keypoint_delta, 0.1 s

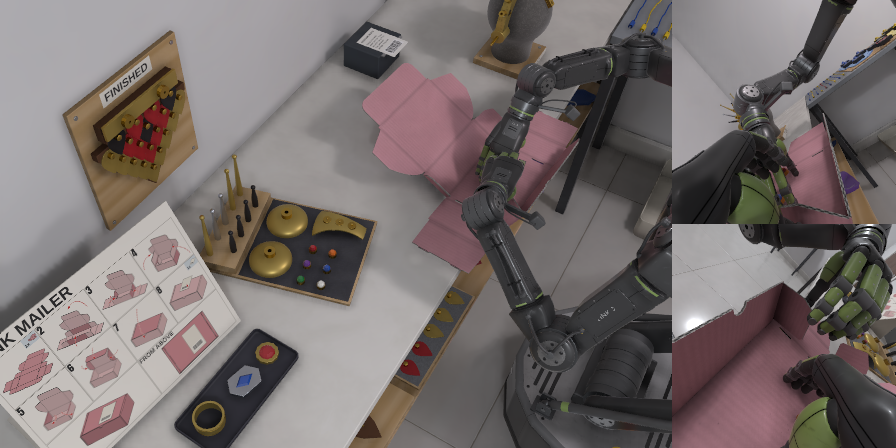R 388 1245 1179, -8 100 4, -51 0 -86, 85, tips 14 -2 125, 20 98 126, 4 97 125, -12 99 122, -28 97 106. L 378 1175 1069, 23 85 47, -37 52 -77, 68, tips 15 -2 126, 21 -85 126, 4 -85 125, -12 -83 122, -27 -85 109. Base. Camera 1262, 0 77 63, 100 0 0

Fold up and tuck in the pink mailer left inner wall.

R500513499509496509504503501t501498500i501499501m500500501r500501500l499502499 L499501501502497503498502496t500497500i500503500m500501500r500502500l500501500 B500500500
